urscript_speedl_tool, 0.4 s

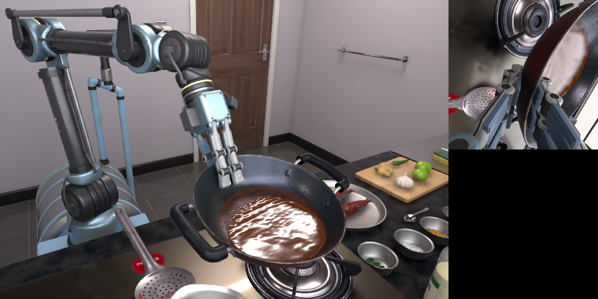R 11 294 519, 34 84 -43, 50 -55 -67, 13. Camera 582, 1 42 91, 100 -2 0

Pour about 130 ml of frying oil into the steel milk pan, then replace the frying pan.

speedl(in_tool([-0.152, 0.023, -0.082, 0.17, -0.02, 0.00]), a=5)
rq_move(255)
